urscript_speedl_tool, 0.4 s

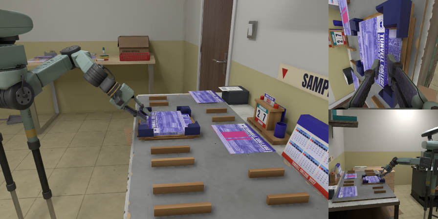R -80 350 847, 72 69 7, -69 73 -6, 16. Base. Camera 1275, 0 36 93, 100 0 0

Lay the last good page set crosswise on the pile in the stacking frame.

speedl(in_tool([-0.038, -0.065, -0.039, 0.00, 0.00, 0.00]), a=5)
rq_move(204)
set_base([0.000, 0.000, 0.000])
